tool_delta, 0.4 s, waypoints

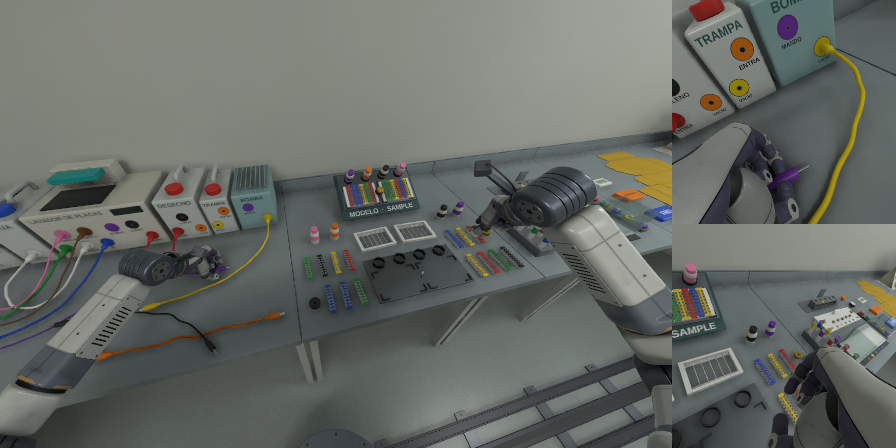R 342 384 399, -21 96 19, 67 0 74, 13, tips 17 28 106, 17 66 108, 6 44 74, -10 40 66, -22 39 60. L -360 583 410, 29 96 6, 19 0 -98, 0, tips 18 -36 105, 19 -58 107, 6 -44 72, -10 -40 64, -21 -39 57. Base. Head 0 43. Camera 580, 0 68 73, 100 0 0

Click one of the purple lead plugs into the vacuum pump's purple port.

R500500500t500500499i500500499m500500500r500500500l500500500 L499500502t505472480i507527478m500500495r500500495l501500496 B500500500
